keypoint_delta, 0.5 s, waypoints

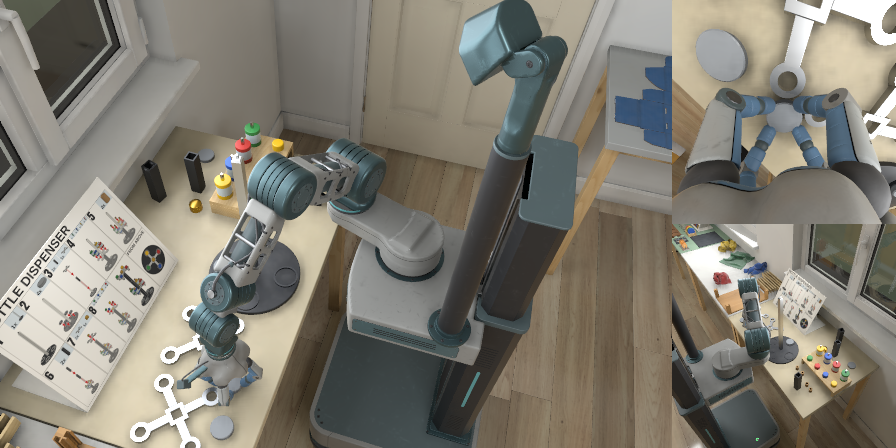R -206 1261 552, 0 100 0, 2 0 100, 40, tips 0 -29 156, 30 0 156, 0 30 156, -30 0 156. Base. Camera 1281, 2 78 62, 100 -2 0

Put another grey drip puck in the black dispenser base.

R505478561506501517489500487t500522490i465500481m500466481r534500481 B500500500
